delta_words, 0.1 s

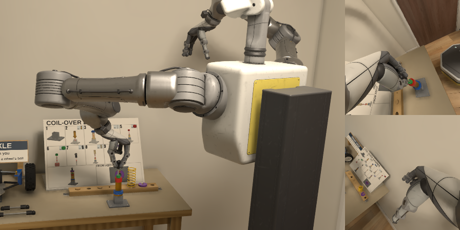R 104 150 1878, 0 100 0, -65 0 76, 104, tips 9 -10 133, 25 112 135, 7 113 135, -11 113 131. L -172 569 1683, -2 100 1, -81 -1 -58, 4, tips 17 -40 133, 25 -59 135, 6 -61 134, -11 -43 65. Base. Camera 734, 1 21 98, 100 -6 0

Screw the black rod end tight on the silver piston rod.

R left 1 tipaway 0t500500500 L right 3 down 3 away 1 cw 28 close 4t501486495i498508497m500506498r500499497 B500500500
